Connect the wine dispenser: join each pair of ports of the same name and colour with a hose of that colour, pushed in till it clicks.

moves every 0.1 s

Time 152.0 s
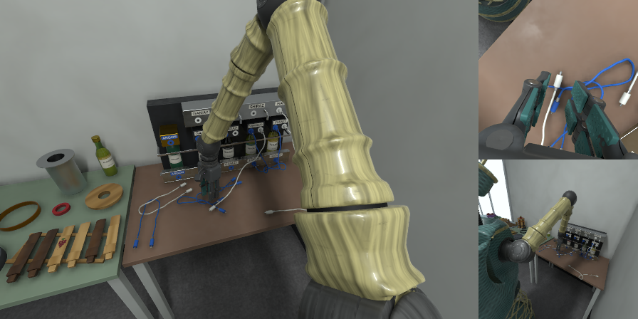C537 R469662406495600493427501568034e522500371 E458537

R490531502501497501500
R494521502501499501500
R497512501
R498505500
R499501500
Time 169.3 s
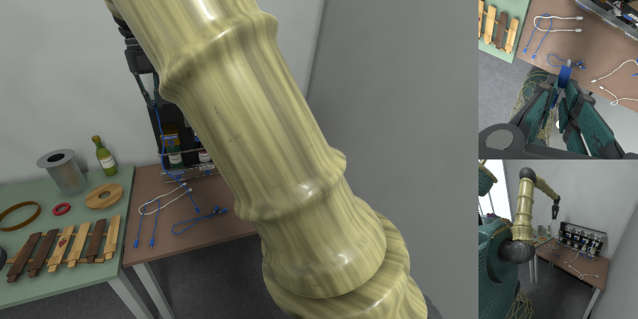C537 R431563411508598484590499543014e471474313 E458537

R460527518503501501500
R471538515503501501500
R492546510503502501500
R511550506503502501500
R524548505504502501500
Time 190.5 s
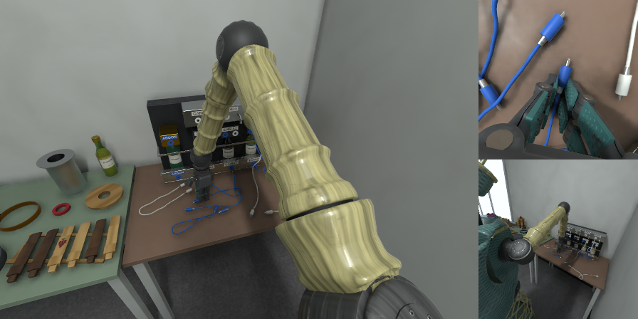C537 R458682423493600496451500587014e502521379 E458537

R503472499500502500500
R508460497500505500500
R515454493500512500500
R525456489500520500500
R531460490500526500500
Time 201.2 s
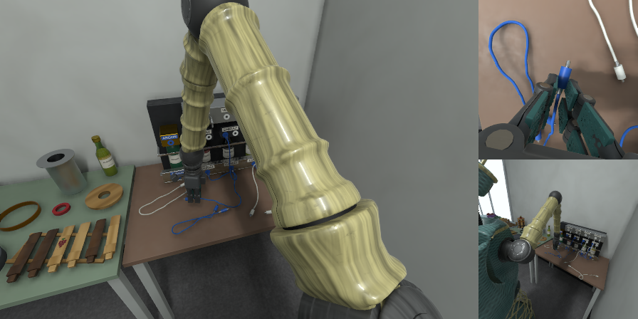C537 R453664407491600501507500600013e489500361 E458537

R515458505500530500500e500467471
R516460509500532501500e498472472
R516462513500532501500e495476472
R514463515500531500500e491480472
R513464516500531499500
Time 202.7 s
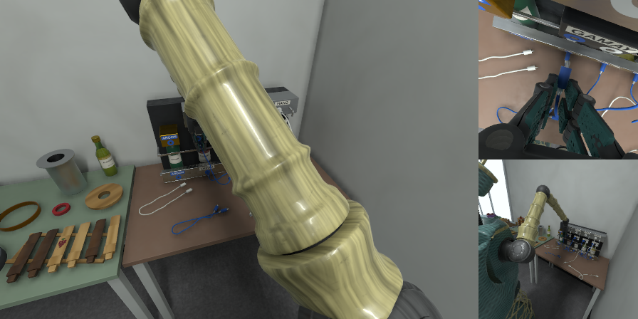C537 R458625445498599510596500527013e471495344 E458537

R498502508e500505505
R500500503
hold
hold
hold
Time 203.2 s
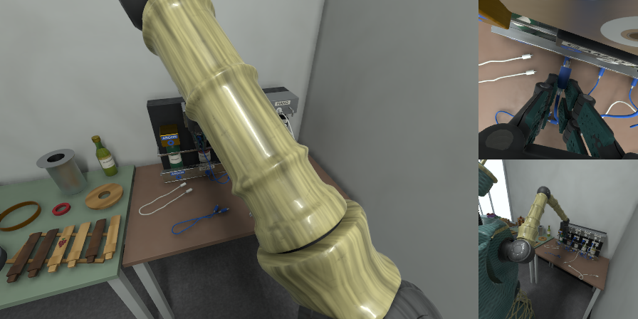C537 R458626447497599511596500527013e471496346 E458537

R498500503
R496500507
R496500508
R497499508
R497498509
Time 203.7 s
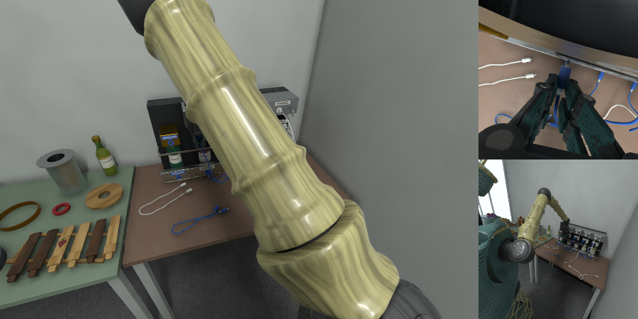C537 R456626450498599511596500527013e471498347 E458537

R497498510501500501500
R496499514
R496500514503500501500
R497500511
hold
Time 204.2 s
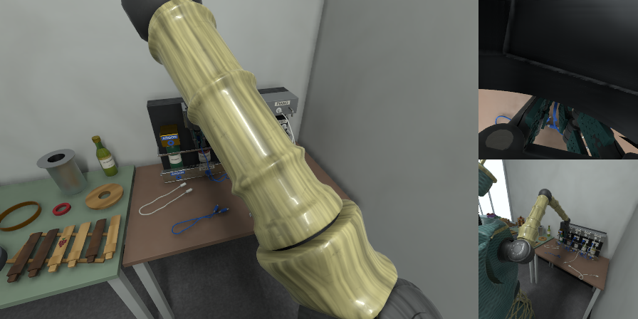C537 R455626454497599510596500527014e471501350 E458537

hold
R499499504502500501500
R500500498501500500500
R501500497
hold
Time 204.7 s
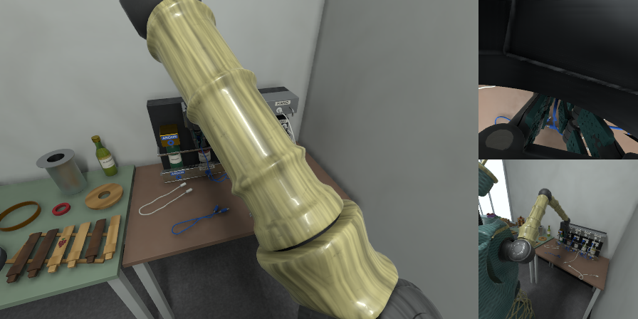C537 R456626452497599511596500527013e471499348 E458537

hold
R500499497499500500510
hold
hold
hold
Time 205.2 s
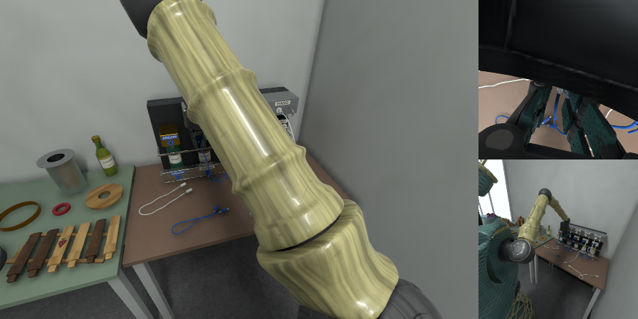C537 R456626452497599510596500527024e471499349 E458537

R501498495
R503493488
R498485479
R487478471
R473477472500502500510e483487469
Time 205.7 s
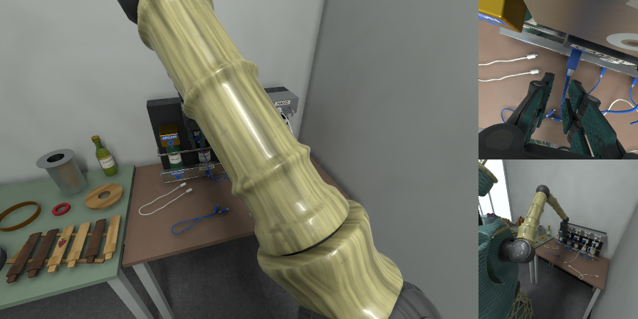C537 R454620444497599510596500527024e470493341 E458537

R459481480500505501500e475497472
R454497487500512502500
R456517492501520504500
R464535494501525505500
R474544497502528505500
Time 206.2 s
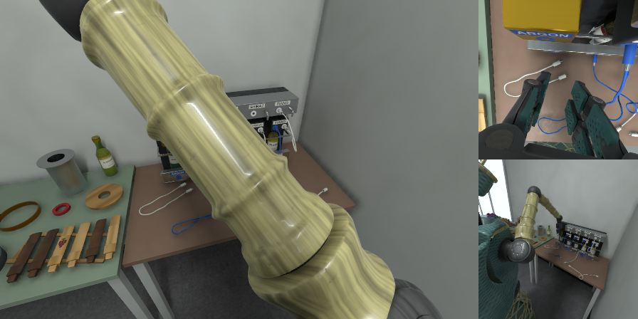C537 R432623437495599513600505499034e454499331 E458537

R483549499503529505500
R488550500504530505500
R492550502504530505500e480533504
R493550503505529504500e485531508
R495549503505526503500e486532508
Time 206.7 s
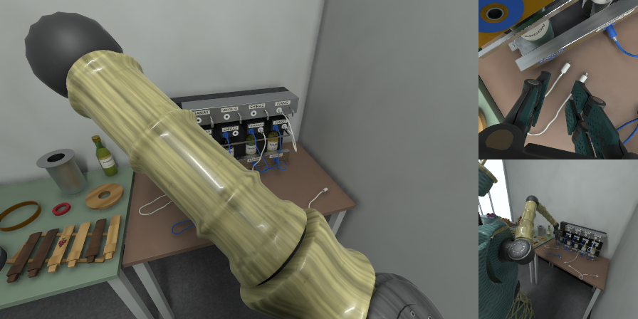C537 R425650437497598521584514447034e441518333 E458537

R496547503504522502500e485534506
R497540502503515502500e491529509
R499531501502508501500e498518509
R501520501
R501512500
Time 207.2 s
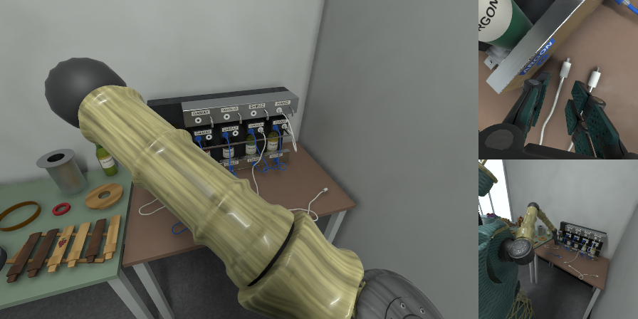C537 R424670438501597525568518429034e437531337 E458537

R500505499
hold
R500500500
hold
hold
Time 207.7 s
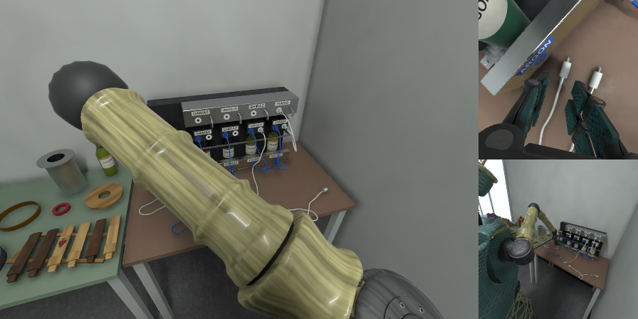C537 R424671438501597526568518429034e437532338 E458537

R501504503498501500494
R502510506496501500500
R502518506493500500500
R502522505491500501500
R501520503492500501500
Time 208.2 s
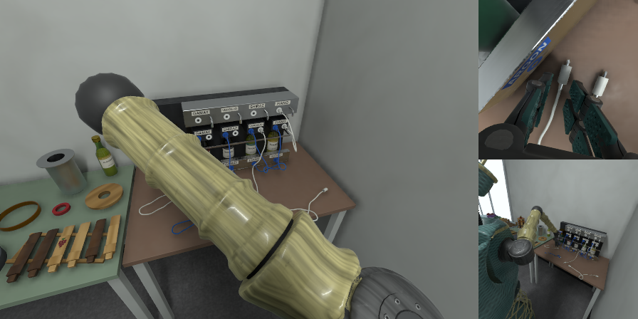C537 R425679441500599514567510427028e440539345 E458537

R501515501494500500500
R500509499497500500500
R499504499499500501500
R499503499499500500500
hold
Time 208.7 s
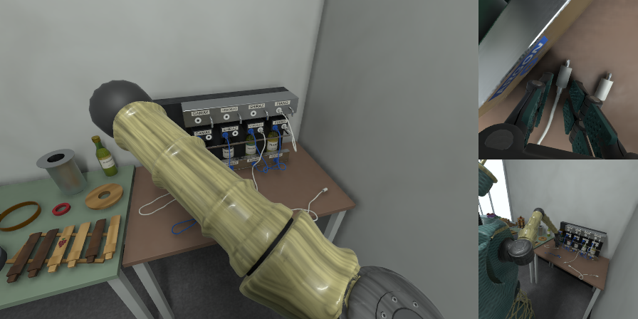C537 R425682441500600509567507426028e442543350 E458537

hold
hold
R500499499
R499496499
R499495499
R500497499501499500500
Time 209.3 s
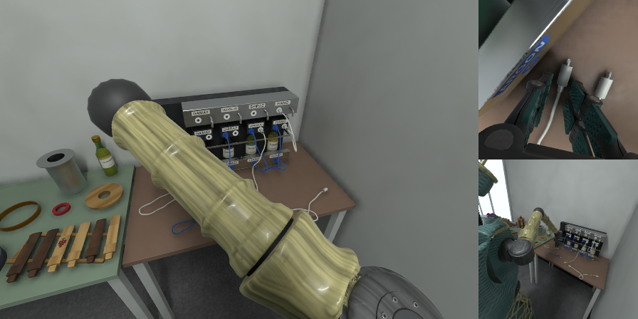C537 R425681441500600509567507426028e442542349 E458537

R500502499
R500506499
R500505500
hold
hold
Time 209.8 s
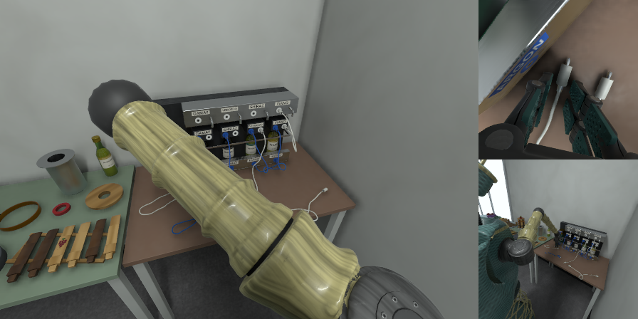C537 R425682441500600510568507427028e442543350 E458537

R500502500500500500472
hold
hold
hold
R500496500
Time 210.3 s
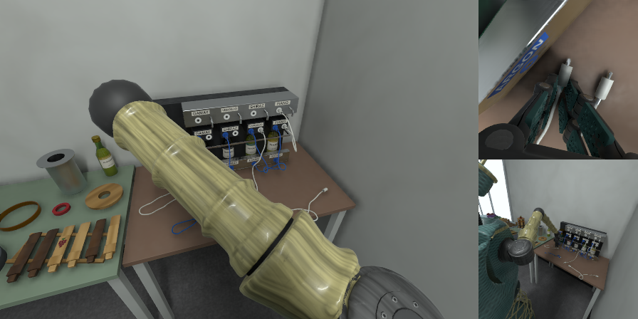C537 R425683441500600509568507427014e442543350 E458537

R500487500
R501473498500499500500
R503460494499497499500
R506454488498495498500
R509453483497492496500e502464480
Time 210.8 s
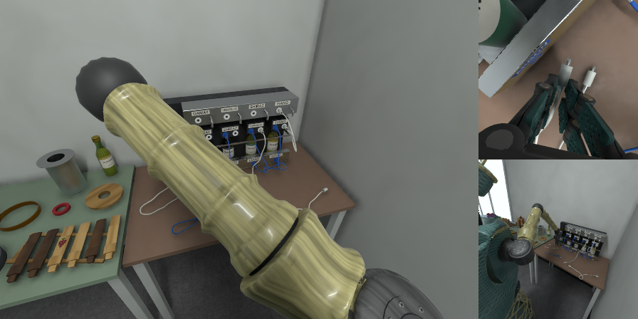C537 R426667438501600509571506430014e443530345 E458537

R512454480496488495500e502464478
R515455477495484493500
R517455476495482492500
R520456477495482491500
R523456480495482491500e515464483
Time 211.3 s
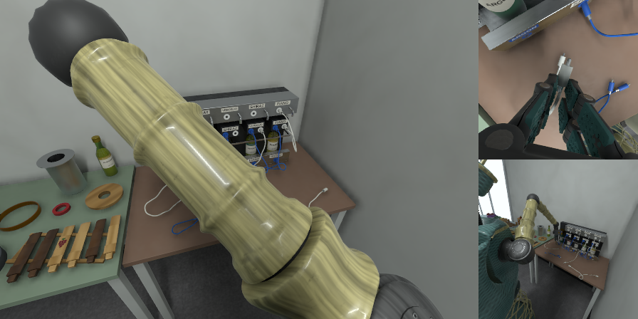C537 R434643426511599504588492454014e445510332 E458537

R526457484496481490500e518464485
R532458490497481490500e515469484
R535460496498482490500e512474484
R539466503498482490500e512480489
R545476511499481490500e512486497
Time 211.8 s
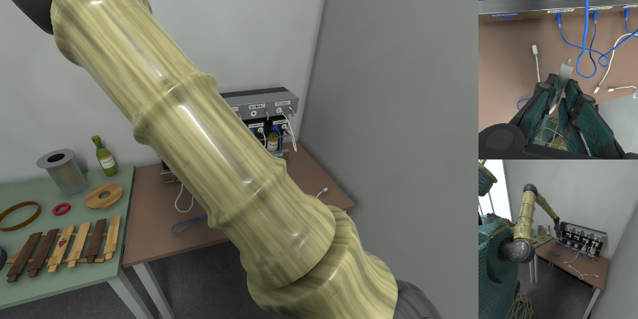C537 R452621422526596506596475487014e454494324 E458537

R548490517499481491500e511493505
R549503520500482491500e508500510
R538512521501483491500e501507512
R519515521502485492500e494514512
R502513527502488494500e492518514
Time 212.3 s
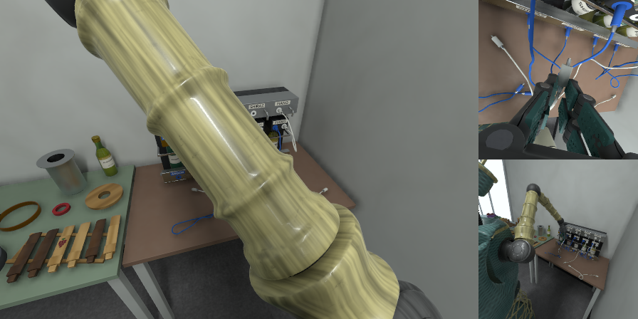C537 R472622432537591516590460518014e457494329 E458537

R493509534502492496500e494522520
R491506536501496498500e498520521
R492504529e500517519
R494502520501499500500e501512513
R496500511e501506507
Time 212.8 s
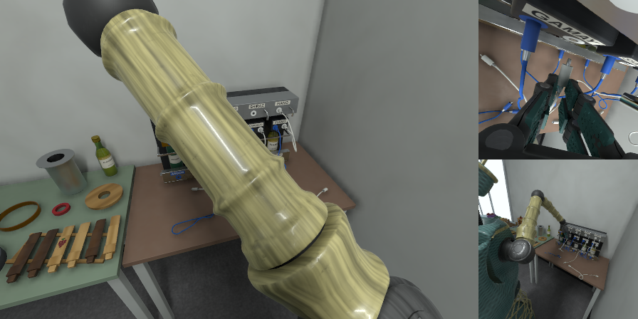C537 R469626448539590520587457524014e457504339 E458537

R498500504e500503503
Re500501501
R500500500
hold
hold
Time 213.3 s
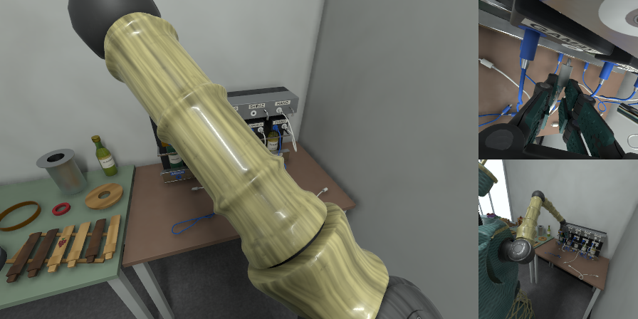C537 R469626450539590521587457524014e457505340 E458537

hold
hold
hold
R497499504
R495498507
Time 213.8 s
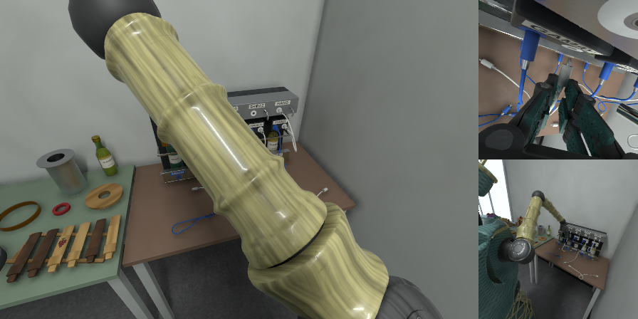C537 R468626451539590521587457524014e457505341 E458537

R496499508
R498500508
R498499509
R496499512502500500500
R495499516
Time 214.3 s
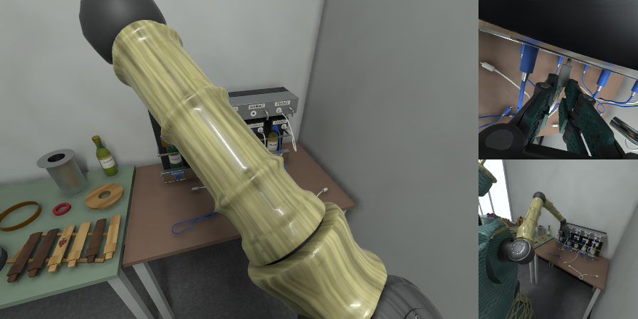C537 R467625454540590519587456524014e457508344 E458537

R494499519504498501500
R495498517
hold
hold
hold
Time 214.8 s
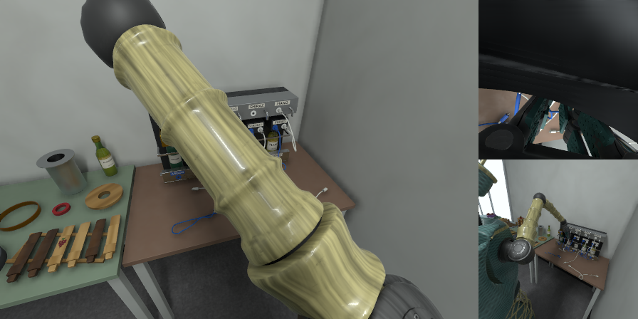C537 R467626457539589523586456524015e457509345 E458537

hold
hold
hold
hold
hold
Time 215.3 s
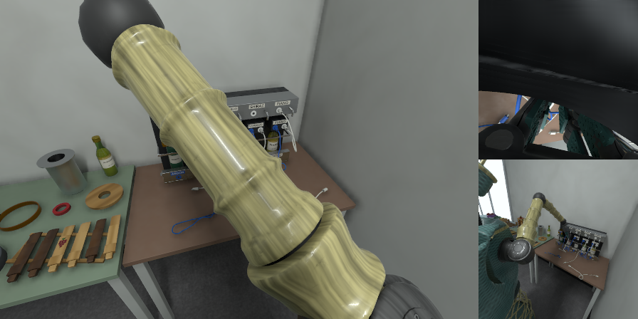C537 R466626457539589524586456524014e456509344 E458537

hold
hold
hold
hold
hold
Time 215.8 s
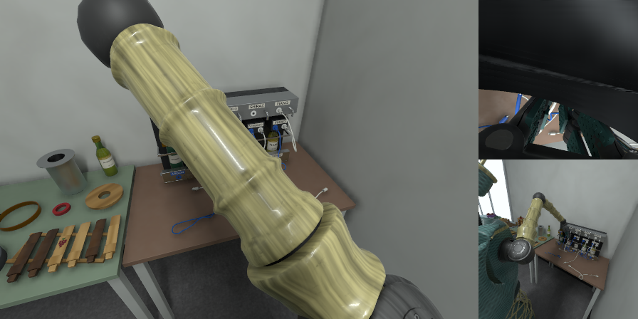C537 R466626457539589525586456524014e456508344 E458537

hold
R497498505
hold
hold
hold
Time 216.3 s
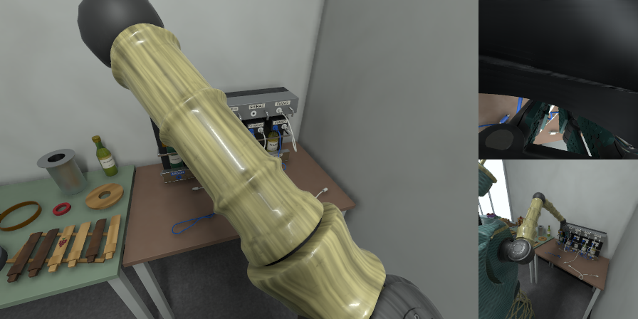C537 R466625457538589526586456524014e456508343 E458537

hold
hold
hold
hold
hold
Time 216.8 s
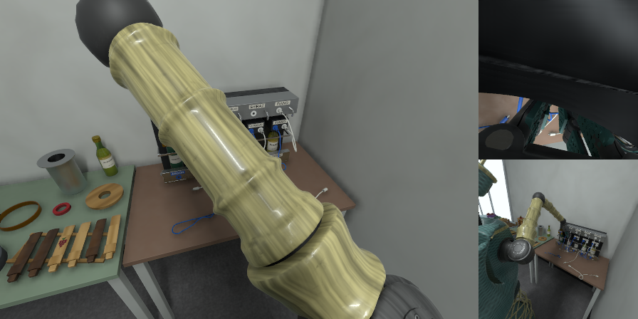C537 R465625458538588527586456524014e456508343 E458537

hold
hold
hold
hold
hold
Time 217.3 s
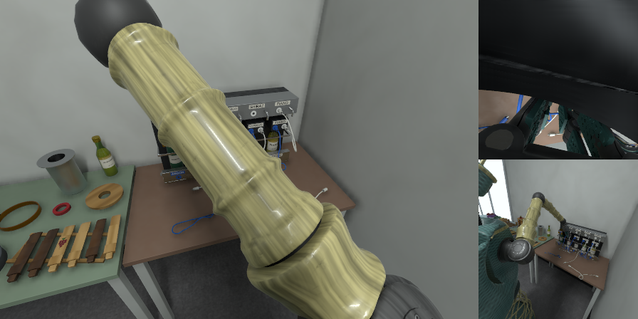C537 R465625458538588527586456524014e456508343 E458537

hold
hold
hold
hold
hold
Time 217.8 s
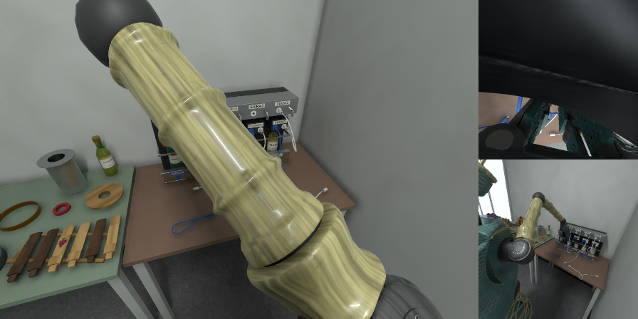C537 R465625458538588528586456524013e456508343 E458537

hold
hold
hold
hold
hold
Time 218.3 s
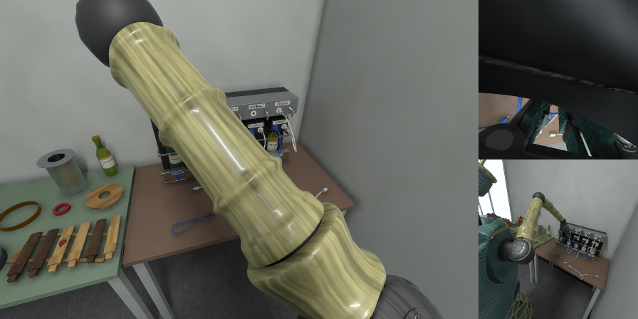C537 R466625458538588527586456524013e456508343 E458537

hold
hold
hold
hold
hold
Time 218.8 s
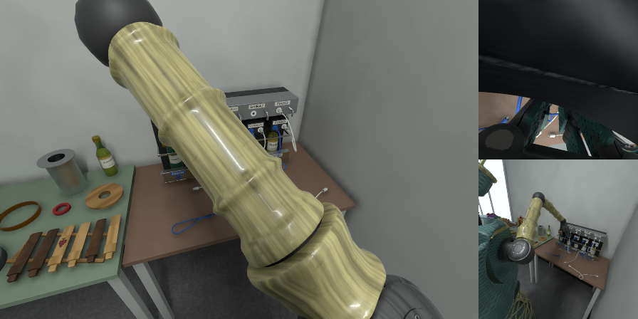C537 R466624458538589526586456524013e456508343 E458537

hold
hold
hold
hold
hold
R500501500
